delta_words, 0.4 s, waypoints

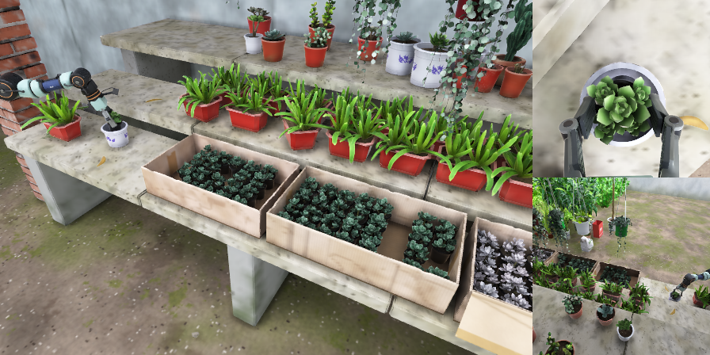R -721 739 1482, 35 93 10, 28 0 -96, 62. Base. Camera 860, 0 58 81, 100 0 0

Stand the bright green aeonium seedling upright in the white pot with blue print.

R right 1 down 27 close 5 B500500500
